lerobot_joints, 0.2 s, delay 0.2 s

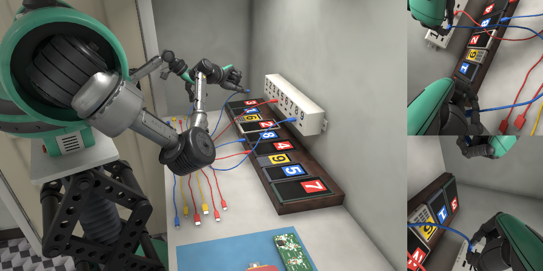R joints 38 9 -54 95 -8 -61 -23, 573 46 1031, 76 -37 -54, 43 90 -1, 3, tips 15 35 124, 18 59 126, 7 45 63, -10 43 56, -22 42 51. L joints 9 24 -1 110 38 -78 -40, 483 243 948, 18 17 -97, -69 73 0, 0, tips 17 -38 106, 22 -52 109, 7 -45 63, -10 -43 56, -22 -42 52. Torso joints 364. Base. Camera 8 -711 1418, 39 76 -52, 87 -49 -6
{"right_j1.pos": 38.4, "right_j2.pos": 8.8, "right_j3.pos": -53.6, "right_j4.pos": 95.4, "right_j5.pos": -8.2, "right_j6.pos": -61.2, "right_j7.pos": -22.6, "right_grip.pos": 3, "right_thumb_x.pos": 15.1, "right_thumb_y.pos": 34.6, "right_thumb_z.pos": 123.9, "right_index_x.pos": 17.6, "right_index_y.pos": 59.3, "right_index_z.pos": 125.9, "right_middle_x.pos": 6.8, "right_middle_y.pos": 45.2, "right_middle_z.pos": 62.8, "right_ring_x.pos": -10.2, "right_ring_y.pos": 43.1, "right_ring_z.pos": 55.8, "right_little_x.pos": -22.0, "right_little_y.pos": 42.0, "right_little_z.pos": 50.7, "left_j1.pos": 8.9, "left_j2.pos": 23.5, "left_j3.pos": -1.3, "left_j4.pos": 110.2, "left_j5.pos": 37.9, "left_j6.pos": -77.7, "left_j7.pos": -40.1, "left_grip.pos": 0, "left_thumb_x.pos": 17.4, "left_thumb_y.pos": -38.4, "left_thumb_z.pos": 106.4, "left_index_x.pos": 22.1, "left_index_y.pos": -51.9, "left_index_z.pos": 108.6, "left_middle_x.pos": 6.7, "left_middle_y.pos": -45.1, "left_middle_z.pos": 63.5, "left_ring_x.pos": -9.9, "left_ring_y.pos": -42.9, "left_ring_z.pos": 56.4, "left_little_x.pos": -22.0, "left_little_y.pos": -41.6, "left_little_z.pos": 51.6, "t1.pos": 363.6, "forward.pos": 0.0, "left.pos": 0.0, "turn_left.pos": 0.0}

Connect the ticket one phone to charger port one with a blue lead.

{"right_j1.pos": 44.5, "right_j2.pos": 7.0, "right_j3.pos": -52.7, "right_j4.pos": 80.6, "right_j5.pos": 0.4, "right_j6.pos": -48.0, "right_j7.pos": -28.0, "right_grip.pos": 0, "right_thumb_x.pos": 19.3, "right_thumb_y.pos": 59.4, "right_thumb_z.pos": 114.0, "right_index_x.pos": 20.5, "right_index_y.pos": 34.2, "right_index_z.pos": 114.8, "right_middle_x.pos": 6.8, "right_middle_y.pos": 45.3, "right_middle_z.pos": 62.8, "right_ring_x.pos": -10.2, "right_ring_y.pos": 43.6, "right_ring_z.pos": 55.2, "right_little_x.pos": -21.6, "right_little_y.pos": 41.9, "right_little_z.pos": 50.6, "left_j1.pos": 8.8, "left_j2.pos": 23.5, "left_j3.pos": -1.3, "left_j4.pos": 110.3, "left_j5.pos": 37.9, "left_j6.pos": -77.7, "left_j7.pos": -40.1, "left_grip.pos": 1, "left_thumb_x.pos": 18.6, "left_thumb_y.pos": -45.2, "left_thumb_z.pos": 103.1, "left_index_x.pos": 20.9, "left_index_y.pos": -44.7, "left_index_z.pos": 103.7, "left_middle_x.pos": 6.7, "left_middle_y.pos": -45.1, "left_middle_z.pos": 63.4, "left_ring_x.pos": -10.0, "left_ring_y.pos": -42.8, "left_ring_z.pos": 56.8, "left_little_x.pos": -21.8, "left_little_y.pos": -41.6, "left_little_z.pos": 52.2, "t1.pos": 363.7, "forward.pos": 0.0, "left.pos": 0.0, "turn_left.pos": 0.0}
